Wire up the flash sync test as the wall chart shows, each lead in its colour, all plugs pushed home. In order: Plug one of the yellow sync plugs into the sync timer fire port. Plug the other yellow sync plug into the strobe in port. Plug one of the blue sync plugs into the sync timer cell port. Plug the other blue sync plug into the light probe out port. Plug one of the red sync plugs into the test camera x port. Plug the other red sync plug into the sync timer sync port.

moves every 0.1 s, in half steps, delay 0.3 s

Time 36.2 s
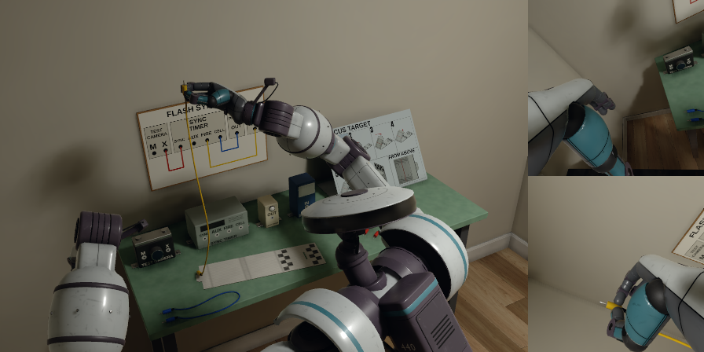C530 R444622572413474458456500590000t525545633i528570634m509557577e561710635 L392709492500600500572500430119t522514652i530370654m506370654e416721381

hold
hold
hold
hold
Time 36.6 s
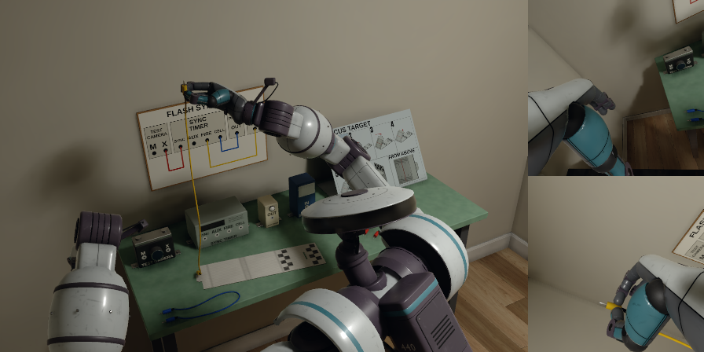C530 R444622572413474458456500590000t525545633i529570634m509557578e561710635 L392709492500600500572500430119t522514652i530370654m506370654e416721381

hold
hold
hold
hold
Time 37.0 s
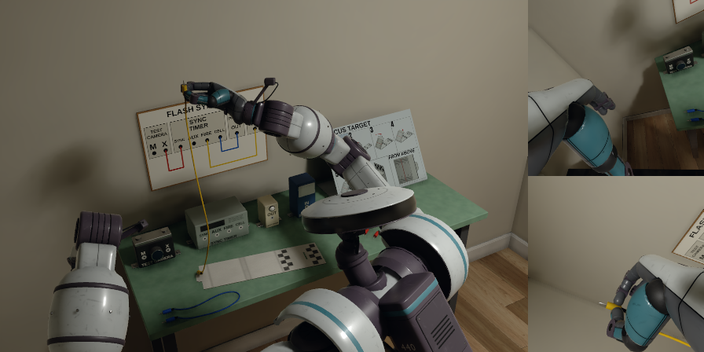C530 R444622572413474458456500590000t525545633i529570634m509557578e561710635 L392709492500600500572500430119t522514652i530370654m506370654e416721381

hold
hold
hold
hold
